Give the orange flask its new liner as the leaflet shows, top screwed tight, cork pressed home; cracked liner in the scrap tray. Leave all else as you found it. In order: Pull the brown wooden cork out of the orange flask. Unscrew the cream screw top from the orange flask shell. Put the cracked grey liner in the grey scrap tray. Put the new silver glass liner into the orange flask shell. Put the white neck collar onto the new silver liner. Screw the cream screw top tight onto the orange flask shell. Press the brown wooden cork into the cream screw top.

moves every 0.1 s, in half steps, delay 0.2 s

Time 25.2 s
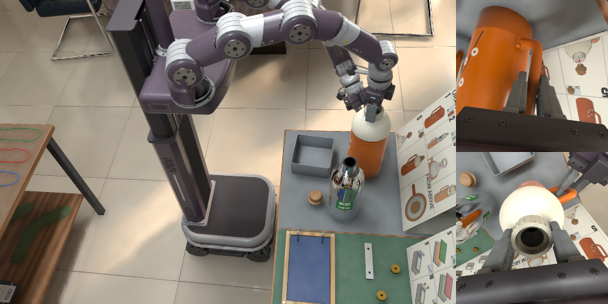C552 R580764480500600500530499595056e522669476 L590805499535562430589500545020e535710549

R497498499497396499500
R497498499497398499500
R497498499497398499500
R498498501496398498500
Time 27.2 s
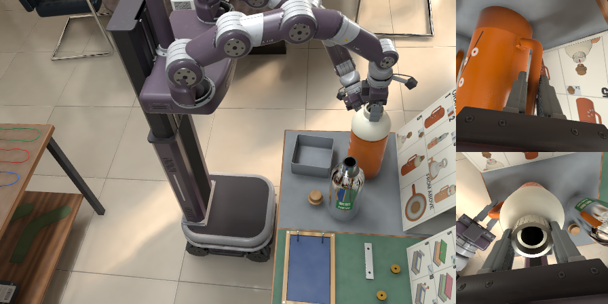C552 R581763479500600499484499401056e521668476 L590805499535563430589500545020e535710549

hold
hold
hold
R496496500
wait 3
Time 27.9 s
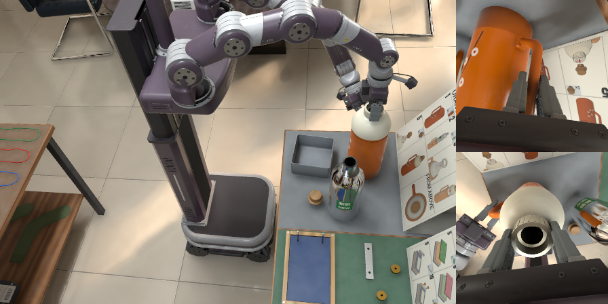C552 R580763480500600499484499401056e521667476 L590805499535563430589500545020e535710549

R497484499
R496468500
R496456500501502497500
R494448502501508494500
R491434501504518491500
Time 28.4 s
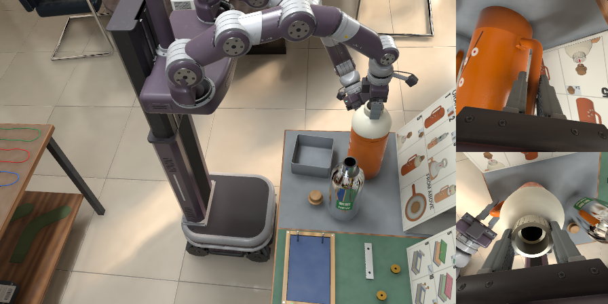C552 R580758480501600499484500401056e520663476 L590805499535563430589500545020e535710549

R486422497505526485500 L497498499500500500518
R475424483504532481500
R461436465503532479500 L497496502
R444456446502528480500 L491486513
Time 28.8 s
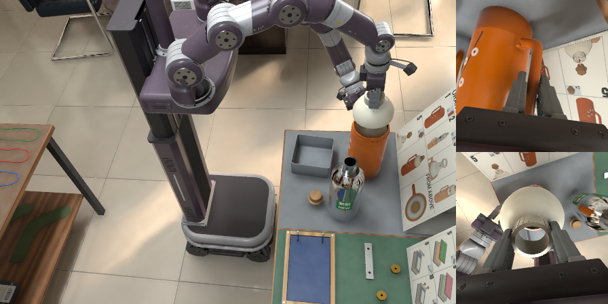C552 R578744479511599501469504405056e511648475 L590805499535562430589500545038e535710549

R432474430500526481500 L484472524500498500503
R427484423500528481500 L479456537501492502500
R426486421500528481500 L475442542504486502508
R426484421500530481500 L470424535505478504500
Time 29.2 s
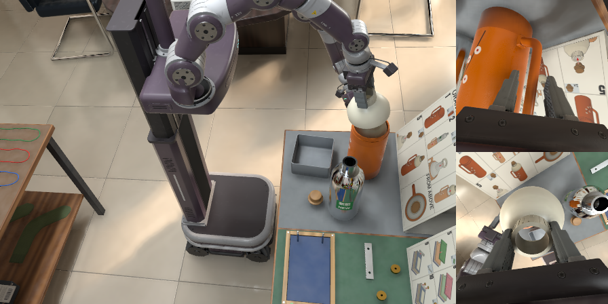C552 R567736466527596499451512414056e497633469 L588802503536563431589501546041e537702551

R426484421498532482500 L467412523506470506505
R427484419497532481500 L467406500507474507500
R426484417497532481500 L468406475507480507506
R425484415497534481500 L468408461506484506500e453402456
